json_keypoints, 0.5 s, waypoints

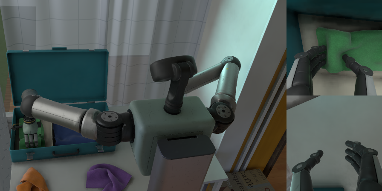R 379 -237 164, 10 -20 -97, -98 16 -14, 59, tips 0 -39 145, 23 38 147, 0 38 146, -23 38 147. L 527 556 42, -2 0 -100, 100 0 -2, 43, tips 0 31 145, 23 -30 147, 0 -30 147, -23 -30 147. Base. Camera -753 440 1320, 75 -29 -59, -27 -95 13
{"right": {"points": [366.1, -213.8, 281.0, 417.4, -243.8, 169.5, 339.9, -231.0, 158.6], "thumb": [0.0, -39.4, 145.0], "index": [23.0, 37.9, 146.7], "middle": [0.0, 37.6, 146.5], "ring": [-23.0, 37.6, 146.7]}, "left": {"points": [530.3, 556.3, 161.8, 558.7, 556.2, 41.1, 496.1, 555.9, 42.6], "thumb": [0.0, 30.8, 145.2], "index": [23.0, -29.5, 146.9], "middle": [0.0, -29.6, 146.9], "ring": [-23.0, -29.6, 146.9]}, "base": [0.0, 0.0, 0.000]}

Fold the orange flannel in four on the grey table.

{"right": {"points": [366.3, -214.1, 281.0, 418.0, -244.0, 169.4, 339.6, -230.9, 158.5], "thumb": [0.0, -39.8, 145.0], "index": [23.0, 38.2, 146.7], "middle": [0.0, 38.5, 146.5], "ring": [-23.0, 38.4, 146.8]}, "left": {"points": [523.2, 556.9, 161.6, 555.0, 556.8, 40.8, 485.6, 556.4, 42.4], "thumb": [0.0, 35.5, 145.1], "index": [23.0, -33.2, 146.9], "middle": [0.0, -33.8, 146.9], "ring": [-23.0, -33.3, 146.9]}, "base": [0.1, 0.0, 0.000]}
